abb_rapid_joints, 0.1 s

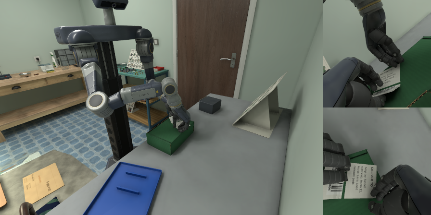R joints 19 56 -67 72 54 -80 11, 514 -35 867, -35 -10 -93, 76 55 -34, 8, tips 15 34 125, 21 58 125, 4 57 125, -12 59 121, -27 62 109. L joints -72 -13 32 110 -34 -44 45, 455 39 868, 47 -10 -88, -86 17 -48, 14, tips 15 -34 124, 21 -63 125, 5 -63 125, -13 -64 122, -27 -66 110. Torso joints 597. Base. Camera 883 -583 1305, -58 68 -44, 77 63 -5
T_ROB_R: MoveAbsJ [18.6,55.9,-67.0,72.4,53.5,-80.1,11.3], vmax, fine, tool0;
T_ROB_R: g_MoveTo 8.0;
T_ROB_R: Set_thumb [15.1,34.3,124.6];
T_ROB_R: Set_index [20.9,57.6,125.1];
T_ROB_R: Set_middle [4.5,56.8,125.0];
T_ROB_R: Set_ring [-12.5,59.3,121.5];
T_ROB_R: Set_little [-27.1,61.6,108.8];
T_ROB_L: MoveAbsJ [-71.5,-13.2,32.2,109.9,-33.8,-43.8,45.4], vmax, fine, tool0;
T_ROB_L: g_MoveTo 13.7;
T_ROB_L: Set_thumb [15.0,-34.4,124.0];
T_ROB_L: Set_index [21.3,-63.2,125.0];
T_ROB_L: Set_middle [4.5,-62.9,125.3];
T_ROB_L: Set_ring [-12.7,-63.7,121.7];
T_ROB_L: Set_little [-27.1,-66.0,109.5];
Set_torso [597.4];
Set_base [0.0,0.0,0.0];

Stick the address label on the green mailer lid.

T_ROB_R: MoveAbsJ [16.7,57.2,-65.8,67.7,54.5,-78.8,9.0], vmax, fine, tool0;
T_ROB_R: g_MoveTo 14.2;
T_ROB_R: Set_thumb [14.9,34.2,124.6];
T_ROB_R: Set_index [21.0,59.6,125.9];
T_ROB_R: Set_middle [4.4,67.1,128.6];
T_ROB_R: Set_ring [-12.7,59.9,122.1];
T_ROB_L: MoveAbsJ [-71.6,-13.0,32.1,108.8,-34.2,-43.4,45.9], vmax, fine, tool0;
T_ROB_L: g_MoveTo 32.0;
T_ROB_L: Set_thumb [18.0,-15.8,126.9];
T_ROB_L: Set_middle [4.6,-62.3,125.1];
T_ROB_L: Set_ring [-12.7,-63.0,121.3];
T_ROB_L: Set_little [-27.1,-66.1,109.5];
